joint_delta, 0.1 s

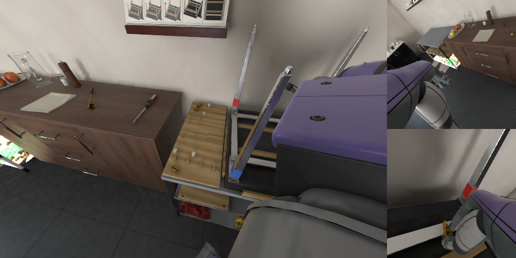R joints 97 129 -104 98 56 -46 103, 100 -731 129, 16 -3 -99, -31 -95 -3, 5, tips 16 33 124, 16 61 125, 6 45 66, -10 42 59. L joints 26 125 38 76 117 -89 8, 435 408 590, 0 0 -100, -100 0 0, 96, tips 15 12 123, 21 -106 124, 4 -106 125, -13 -107 122. Torso joints 394. Base. Head -50 45. Camera 150 -62 533, 45 -54 -71, -77 -64 0

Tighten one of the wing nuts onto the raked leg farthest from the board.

R527511477425522478533495t500506499i501494498m500500500r500500500 L500500500501500500500500 B500500500
